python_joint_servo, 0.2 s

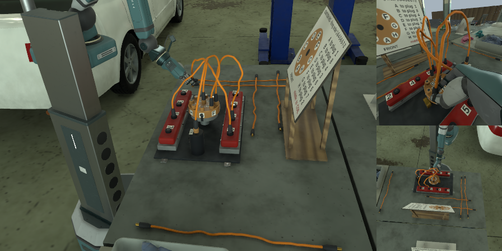R joints 81 36 137 -38 62, 172 -464 1033, 58 -29 -76, -59 -80 -15, 2, tips 16 35 124, 16 59 125, 7 45 63. Torso joints 810. Base. Camera -903 -1203 1660, 68 49 -55, 54 -84 -7
arm.servo_j([1.411, 0.625, 2.391, -0.671, 1.083])
arm.gripper.move(0.002)
arm.move_thumb(0.016, 0.035, 0.124)
arm.move_index(0.016, 0.059, 0.125)
arm.move_middle(0.007, 0.045, 0.063)
torso.move(0.810)
base.move(0.000, 0.000, 0.000)

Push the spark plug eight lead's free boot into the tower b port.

arm.servo_j([1.434, 0.746, 2.353, -0.864, 1.093])
arm.gripper.move(0.000)
arm.move_thumb(0.019, 0.067, 0.109)
arm.move_index(0.022, 0.028, 0.108)
arm.move_middle(0.007, 0.045, 0.062)
